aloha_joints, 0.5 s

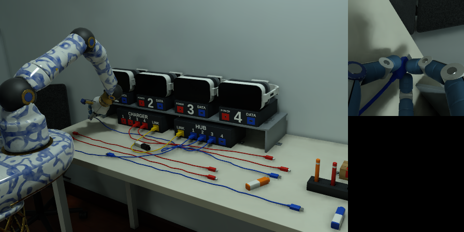R joints -5 62 8 86 -102 -46 97, 593 301 60, 11 81 -57, 87 20 45, 11, tips 0 -15 146, 7 4 142, -15 9 146. Torso joints 574. Base. Camera -526 -1036 612, 76 56 -33, 58 -81 -6
[-0.087, 1.087, 0.145, 1.509, -1.781, -0.809, 1.696, 0.08, 0.000, -0.015, 0.146, 0.007, 0.004, 0.142, -0.015, 0.009, 0.146, 0.574, 0.000, 0.000, 0.000]

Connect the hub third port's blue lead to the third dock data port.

[0.048, 0.913, 0.206, 1.818, -1.441, -0.698, 1.475, 0.00, 0.000, -0.010, 0.144, 0.007, 0.004, 0.143, -0.009, 0.002, 0.142, 0.574, 0.000, 0.000, 0.000]
